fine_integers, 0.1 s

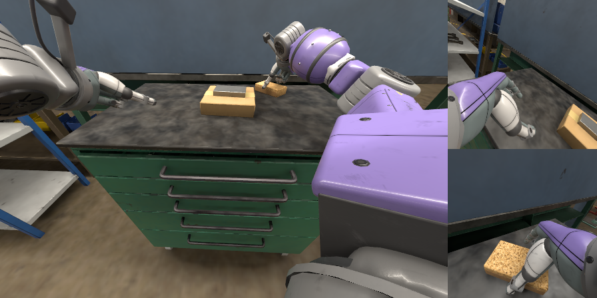R 425 -760 1019, 43 -10 -90, -22 -98 0, 63, tips 15 -6 125, 14 99 125, 6 44 74, -10 41 66. L 530 -218 1094, 3 -82 -57, -100 -5 2, 44, tips 15 -6 124, 15 -87 125, 6 -44 74, -10 -40 66. Camera 164 -67 1223, 47 -61 -64, -79 -61 0
42494,-76047,101929,29927,-3343,6871,6272,1501,-633,12454,1450,9916,12513,604,4361,7412,-1032,4063,6593,52973,-21808,109362,16838,-15929,8657,4391,1508,-650,12389,1484,-8706,12511,612,-4376,7402,-1004,-4039,6558

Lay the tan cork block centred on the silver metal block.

42496,-76046,101329,29931,-3342,6874,6239,1500,-638,12453,1451,9959,12535,606,4349,7346,-1031,4062,6603,52972,-21808,109366,16838,-15929,8659,4364,1505,-660,12390,1495,-8725,12509,613,-4377,7412,-1004,-4001,6512
